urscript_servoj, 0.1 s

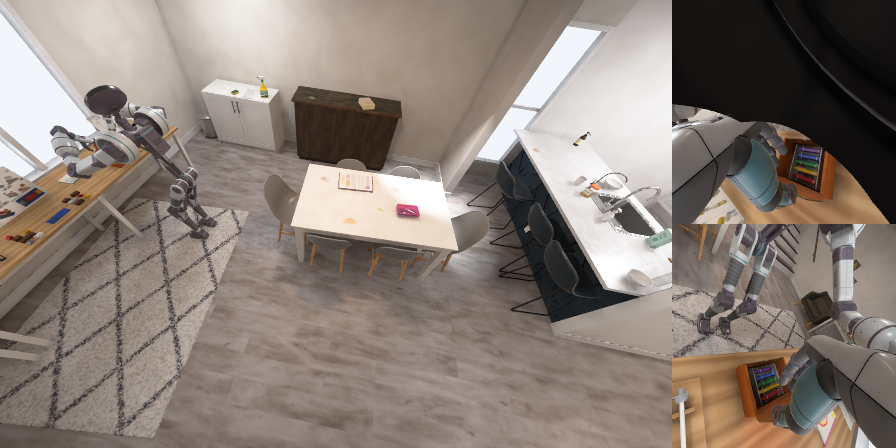R joints 82 51 -55 83 109 -91 -107, 727 -305 209, 25 16 -96, -62 78 -3, 36, tips 22 30 153, 29 86 155, 6 86 154. L joints 80 13 -48 75 87 -96 -89, 741 -82 205, 17 -17 -97, 72 69 0, 46, tips 21 -27 153, 30 -101 155, 6 -86 154. Torso joints 486. Base. Camera -1712 1361 1660, 4 -61 -79, -98 -17 8
servoj([1.4263, 0.8984, -0.9596, 1.4424, 1.8939, -1.5859, -1.8749]) # right
rq_move(178) # right
set_thumb([0.022, 0.030, 0.153]) # right
set_index([0.029, 0.086, 0.155]) # right
set_middle([0.006, 0.086, 0.154]) # right
servoj([1.4038, 0.2221, -0.8407, 1.3047, 1.5103, -1.6772, -1.5563]) # left
rq_move(157) # left
set_thumb([0.021, -0.027, 0.153]) # left
set_index([0.030, -0.101, 0.155]) # left
set_middle([0.006, -0.086, 0.154]) # left
set_torso([0.486])
set_base([0.000, 0.000, 0.0000])

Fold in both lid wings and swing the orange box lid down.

servoj([1.4824, 0.7992, -1.0022, 1.3328, 1.8725, -1.7152, -2.0189]) # right
servoj([1.4478, 0.2154, -0.8900, 1.2415, 1.5528, -1.6826, -1.6702]) # left
rq_move(172) # left
set_thumb([0.021, -0.030, 0.153]) # left
set_index([0.030, -0.090, 0.155]) # left
set_torso([0.487])
set_base([0.000, 0.000, 0.0002])
